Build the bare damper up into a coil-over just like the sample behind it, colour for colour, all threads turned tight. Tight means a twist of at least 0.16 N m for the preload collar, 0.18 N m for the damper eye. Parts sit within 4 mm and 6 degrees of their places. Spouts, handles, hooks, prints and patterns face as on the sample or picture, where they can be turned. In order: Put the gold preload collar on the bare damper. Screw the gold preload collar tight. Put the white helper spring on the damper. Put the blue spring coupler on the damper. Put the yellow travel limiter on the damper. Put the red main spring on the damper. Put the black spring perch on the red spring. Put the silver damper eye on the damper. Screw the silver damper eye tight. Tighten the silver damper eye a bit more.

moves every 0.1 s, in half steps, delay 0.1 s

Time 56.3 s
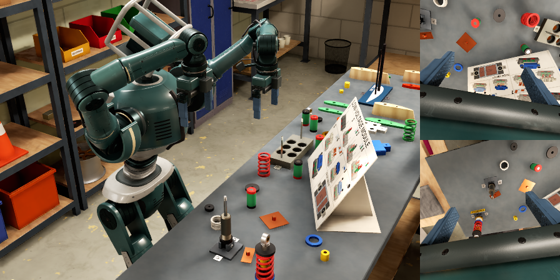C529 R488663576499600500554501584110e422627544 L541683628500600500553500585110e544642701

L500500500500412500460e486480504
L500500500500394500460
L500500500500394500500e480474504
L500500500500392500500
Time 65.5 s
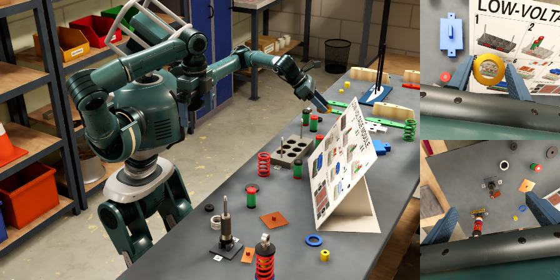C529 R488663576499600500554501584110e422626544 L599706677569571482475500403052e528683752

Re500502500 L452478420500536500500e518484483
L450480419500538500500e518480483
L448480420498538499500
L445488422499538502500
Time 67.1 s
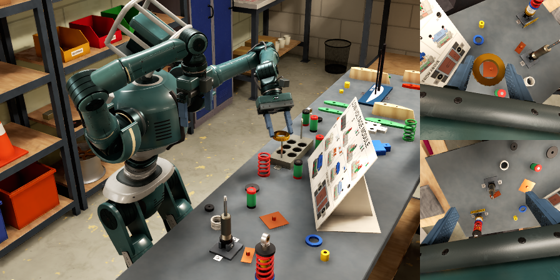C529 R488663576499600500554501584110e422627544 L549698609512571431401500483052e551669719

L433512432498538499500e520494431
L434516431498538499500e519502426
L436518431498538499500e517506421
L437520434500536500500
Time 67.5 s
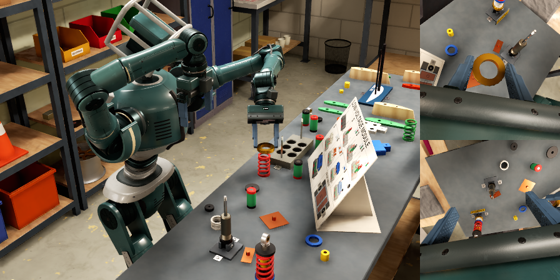C529 R488663576499600500554501584110e422627544 L537701596495571430400500508052e554669707

L437524434500536500500
L438528432499538502500
L442532431499538502500
L447532435498534499500
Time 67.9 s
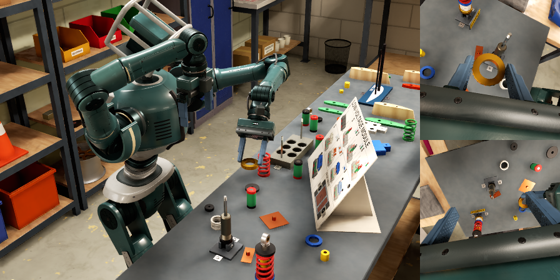C529 R488663576499600500554501584110e422627544 L522707579473571435408499538052e557674684

L460526449498526499500
L475520467498518499500
L490510484500510500500
hold
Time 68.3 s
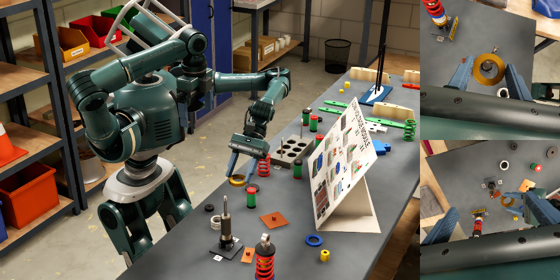C529 R488663576499600500554501584110e422627544 L515712569462571441416500554052e556679673

hold
hold
hold
L489500490
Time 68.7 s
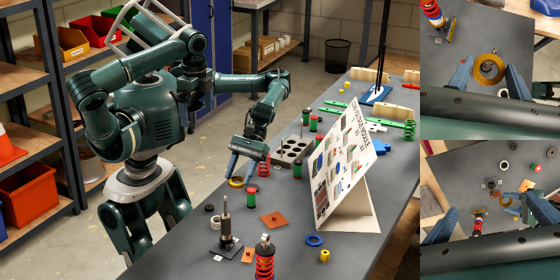C529 R488663576499600500554501584110e422627544 L515712569461571441416500555052e556679673

L478500478
L467500466
L464502463
L470506469e488490467
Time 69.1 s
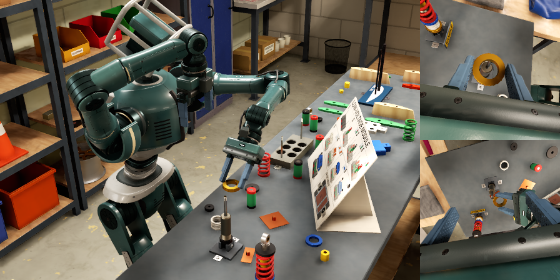C529 R488663576499600500554501584110e422627544 L509712563461571441416500555052e553678666

L479512481
L490520491
L497532497
L500552500
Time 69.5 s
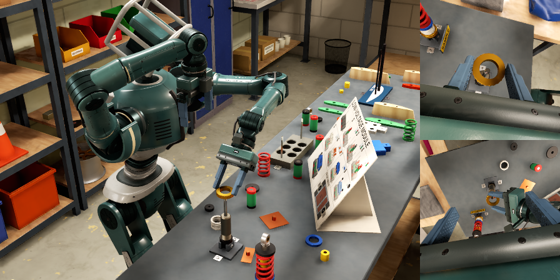C529 R488663576499600500554501584110e422627544 L506716560461571441416500555052e552678663

L500568500
L499568502
L500556500
L500544500
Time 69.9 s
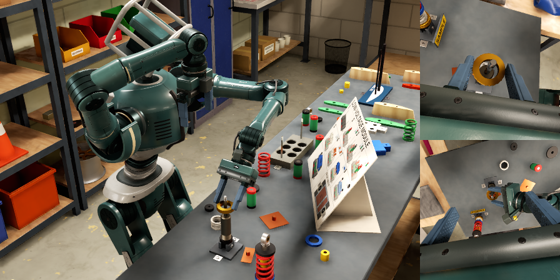C529 R488663576499600500554501584110e422627544 L506729560461571441416500555052e552684662

L500538500
L500546500
L500562500
L499570502
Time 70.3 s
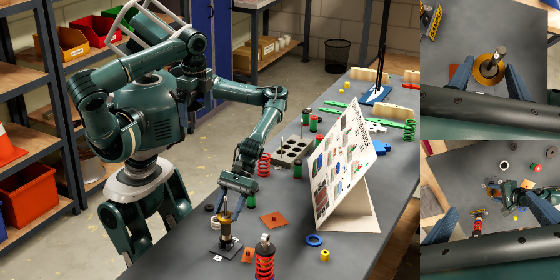C529 R488663576499600500554501584110e422627544 L506741560461571441416500555052e552692662

L499566502
L499550502
L501534503500500500500
L501518503
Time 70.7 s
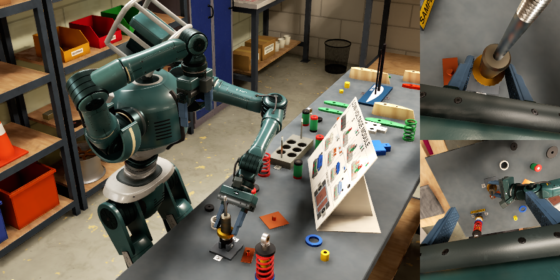C529 R488663576499600500554501584110e422627544 L506751560461571441416500555052e551697661

Le501494498
hold
hold
L499502502502500501510
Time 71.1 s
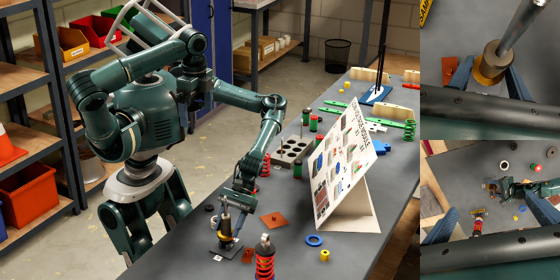C529 R488663576499600500554501584110e422627544 L506753560461570440416500555052e551698661

L499502502502500501505
L499500502
hold
L502500501497500501500
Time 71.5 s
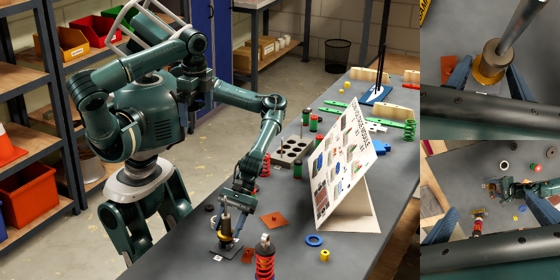C529 R488663576499600500554501584110e422627544 L506753560461571441416500555057e551698661

L503504503487500506500
L504508506476500515500
L506510508470500520500
L506510508473498519500
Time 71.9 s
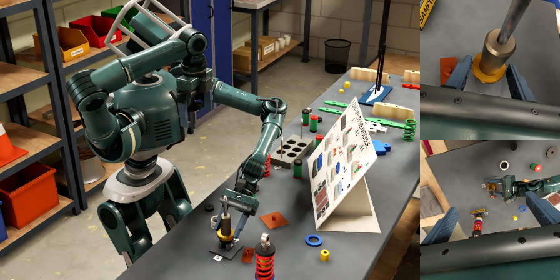C529 R488663576499600500554501584110e422627544 L506754561455558432416500555057e551707669

L501506509484498512500
L492502504
L472500470
L453500437500502500500
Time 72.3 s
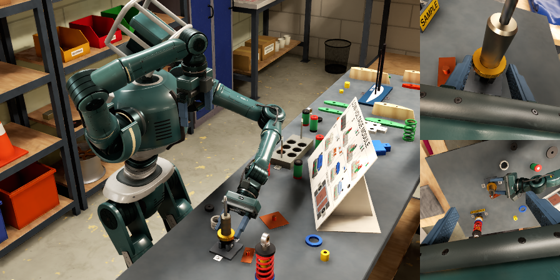C529 R488663576499600500554501584110e422627544 L506755562453550427416500554057e551713673

L466498443
L499498477
L535500528
L549502564
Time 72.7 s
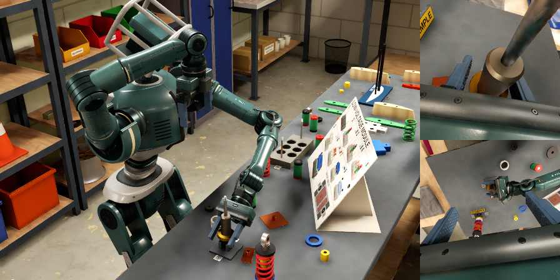C529 R488663575499600500554501584110e422627544 L503755555452550428416499555057e548714666

L532502557
L505502529
L488502511
hold
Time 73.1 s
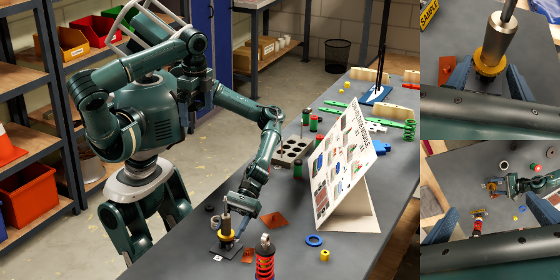C529 R488663575499600500554501584110e422627544 L507755563453550427416500554057e550714674

hold
hold
hold
hold
L470500463
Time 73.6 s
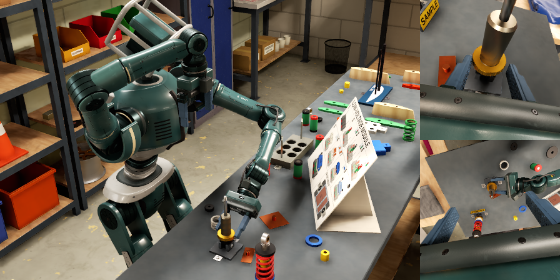C529 R488663576499600500554501584110e422627544 L507755563453550427416500554057e550714674

L449500431
L463498438
L499498477
L537498529
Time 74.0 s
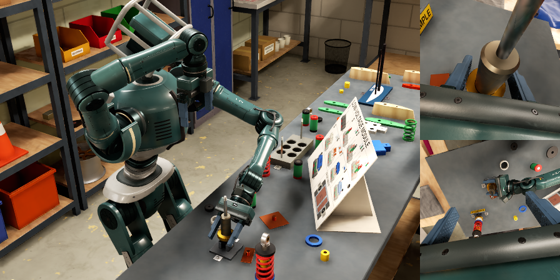C529 R488663575499600500554501584110e422627544 L501756553453550428416500555057e547714663

L551500565e524498569
L533500555
L499502523
L463502471
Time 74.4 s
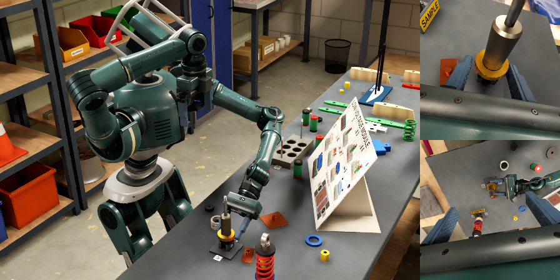C529 R488663576499600500554501584110e422627544 L508755562453550427416500554057e550714673

L451500436
L468498443
L501498477
L535500528
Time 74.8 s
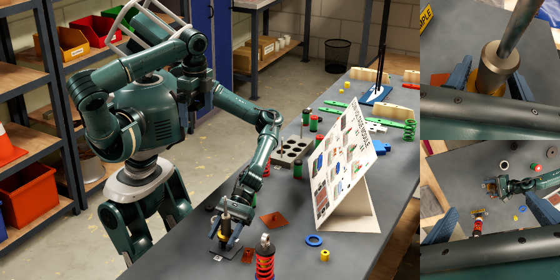C529 R488663575499600500554501584110e422627544 L501756553453550428416500555057e547713663

L549500564
L534502557
L501502523
L463502471
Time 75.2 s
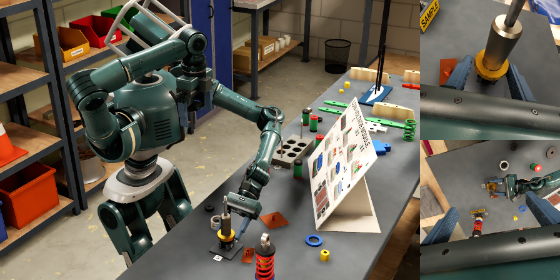C529 R488663576499600500554501584110e422627544 L507756562453550427416500555057e550714673

L449500435
L468498443
L500498479
L535500528
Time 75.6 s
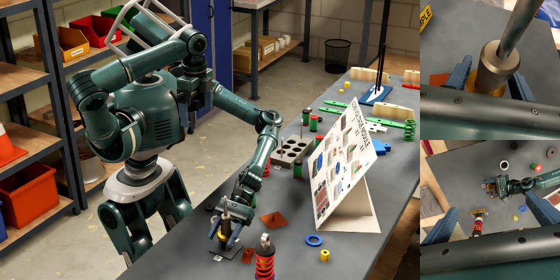C529 R488663575499600500554501584110e422627544 L501756552453550428416500555057e547714663

L549500564
L532500557
L501500523
L465502472
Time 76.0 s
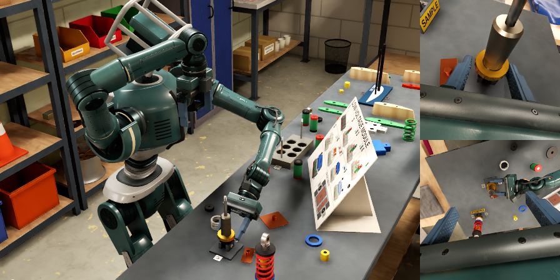C529 R488663576499600500554501584110e422627544 L507756562452550427416500555057e550715673

L451502436
L466500443
L500500479
L537500529
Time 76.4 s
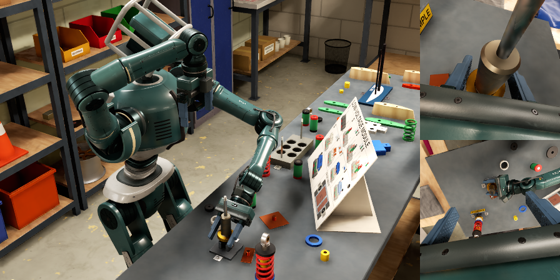C529 R488663575499600500554501584110e422627544 L501756552452550428416500555057e547715663

L551500565e526498569
L534500557
L499500523
L463500471
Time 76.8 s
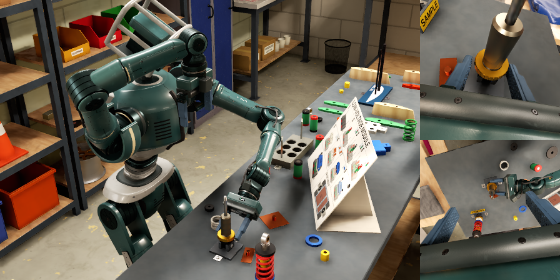C529 R488663576499600500554501584110e422627544 L507756562452550427416500555057e550714673

L451500436
L468500443
L499500477
L535500528
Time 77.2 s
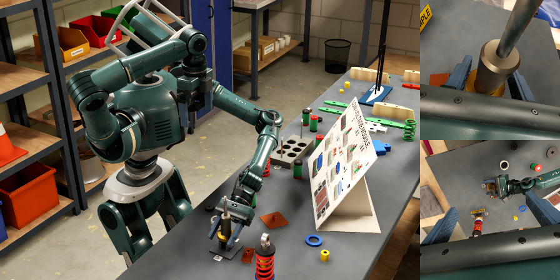C529 R488663575499600500554501584110e422627544 L501756553452550428416500555057e547714663

L551500565
L534502559
L499502523
L463502471
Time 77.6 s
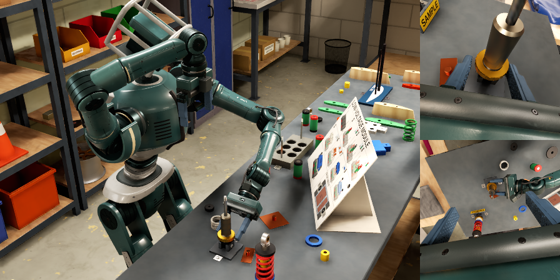C529 R488663576499600500554501584110e422627544 L508756562453550427416500555057e550715673

R499500497500506500460 L452500434
R498500499500538500460 L468498443
R499500502500570500460 L500498479
R501500503500586500464 L537498529
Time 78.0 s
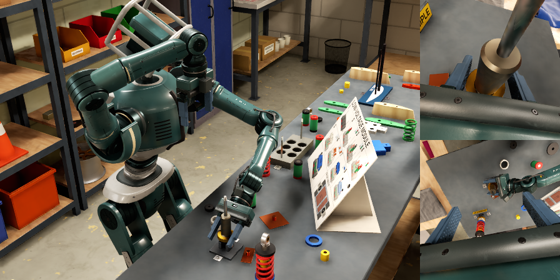C529 R488663575499600500563501577097e421626544 L501756553452550428416500555057e547715663

R502500501500590500500e497496503 L549500564
R500500500500590500500 L531502554
R500500500500592500500e501502498 L499502523
R500500500500592500500e503502497 L462502473
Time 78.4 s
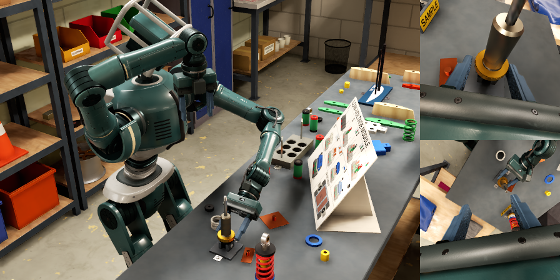C529 R488663576499600500597501523061e420625546 L508756562453550427416500555057e550715673

R501500498500590500500e501502498 L453500437
R499500497500590500500e501502498 L466500443
R498500499500590500500 L501498477
R499500502500592500500e498500499 L535498528
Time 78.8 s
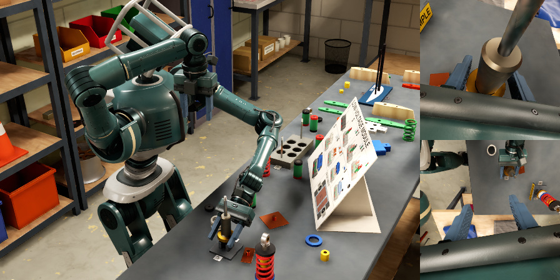C529 R488663575499600500591501458061e420625546 L501757553452550428416500555057e547715663

R506496502500586500540e503500499 L549500564
R523480495503558497540 L534502557
R535462488504528493540 L501502523
R506448494505516491539 L465502472
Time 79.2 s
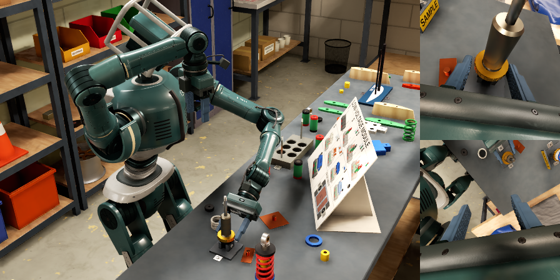C529 R491660575501600501551500414076e422624547 L507756562453550427416500554057e550715673

R461446502505518491480 L451500436
R425470512504520489500e440520477 L466498443
R408506517504520489500e436546452 L497498476
R410538511503520490500e438566438 L534500526
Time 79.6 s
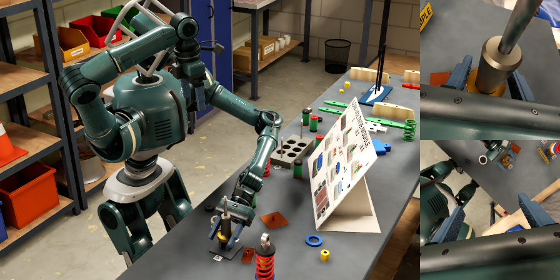C529 R481652576509600503539500408080e411628543 L501756553453550428416500555057e546715663

R420558502505520491500e445580434 L549500562
R438574484505520491500e453592437 L535502560
R458584466504520489500e449594448 L503500528e512488523
R483586448504520489500e449588463 L467502473
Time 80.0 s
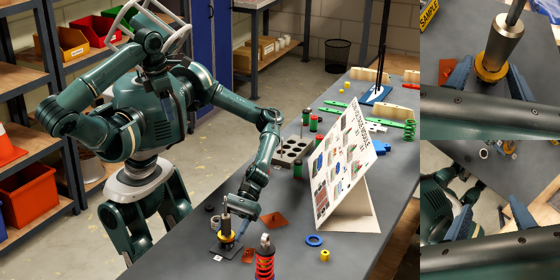C529 R467663576517599504526500403060e403641532 L507756562453550427416500554057e549716673

R499584437501520490500 L452500434
R516580432501520490500 L466500443
R526574431502520488500 L499500477
R531568428502520488500 L533500527
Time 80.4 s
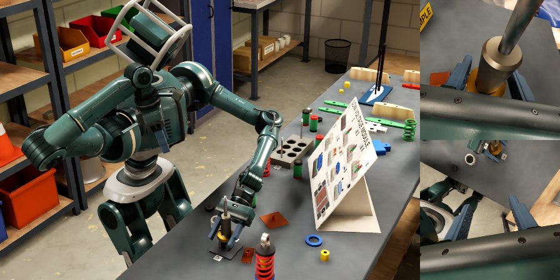C529 R466681563525597503511500401060e393659526 L501757553453550428416500554057e547714663

R533564429499520489500 L548500561
R525550443499516491500 L531502541
R512532462498510493500 L499500504
R502516480499506496500 L487498487
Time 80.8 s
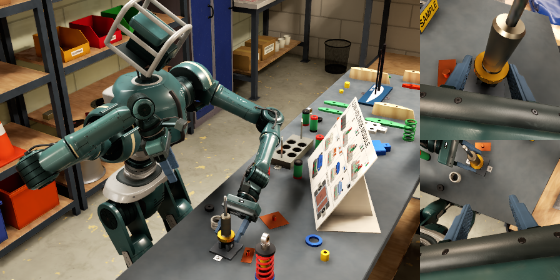C529 R472694548533594499497500400060e388671524 L507757560452550428416500555057e549716671

hold
L498500499
hold
hold
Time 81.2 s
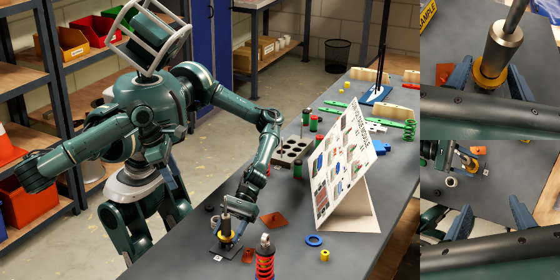C529 R472696546535594498494500400060e387674525 L505756558453550428416500555057e549715669

hold
L500500500500500500490
hold
hold
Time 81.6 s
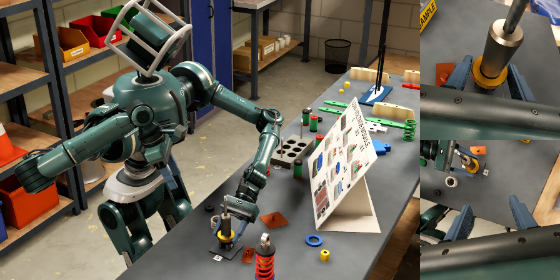C529 R472696546535594498494500400060e387674525 L505757558452550428416500555053e549715669

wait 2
L500500500500500500493
L500500500500500500504
hold
L500500500500504500500
L500500500500510500500
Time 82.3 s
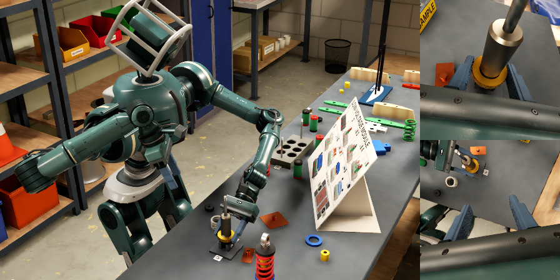C529 R472696546535594498495500400060e387674525 L505757558452550428417500555052e549715669

L500500500501516498500
L499500502500520500500
L499500502498518499500
L499500502498514499500
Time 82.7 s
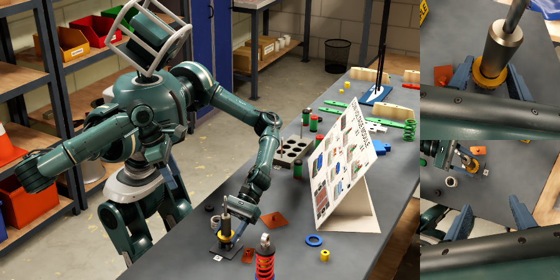C529 R472696546535594498495500400060e387674525 L505756559445550433423500564052e547719668

L500500500500510500500
L500500500500506500500
hold
hold
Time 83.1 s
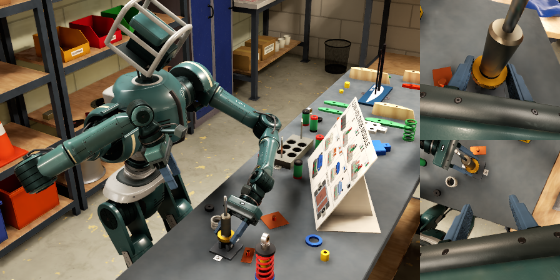C529 R472696546535594498495500400060e387674525 L505756559442550435425500566052e546719668

L500500500500510500500
L499500502500516500500
L500500500500512500500
L500500500
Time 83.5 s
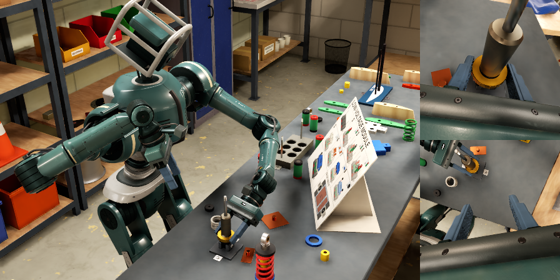C529 R472696546535594498494500400060e387674525 L504756559438550439430500571052e545720667

hold
hold
L500502500501510498500
L500500500501516498500
L500500500500512500500
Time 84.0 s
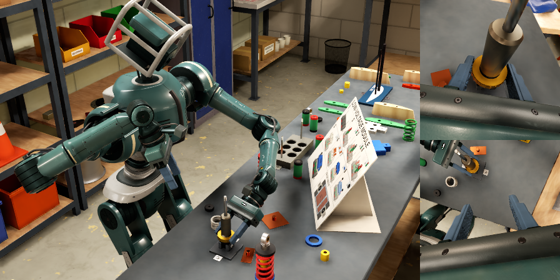C529 R472696546535594498494500400060e387674525 L504756559436550442433500574051e544720664

L500500500
hold
hold
L500500500500500500510
L500500500500500500506
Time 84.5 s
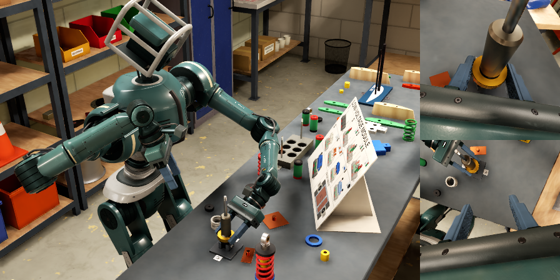C529 R472696546535594498495500400060e387674525 L504756559434550445436500577051e544721664

hold
hold
L502500501500494500500
L505500504500484500500
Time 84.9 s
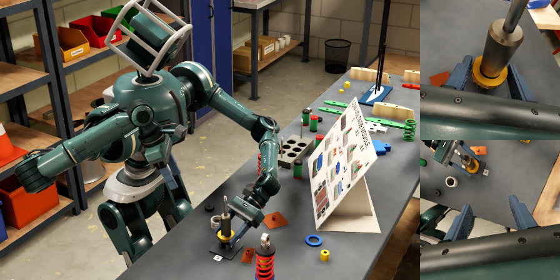C529 R472696546535594498495500400060e387674525 L504756559434550445436500577057e544720664

L508500509500476500500
L510500509500474500500
L510500507500474500500
L508500507500474500500
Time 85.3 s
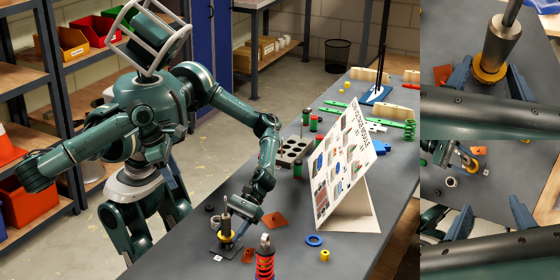C529 R472696546535594498495500400060e387674525 L506757560443550435425500566057e547719669

L503500509500480500500e518470516
L498498512499490502500e513478513
L482500490e500490485
L460502449500500500500e483496442
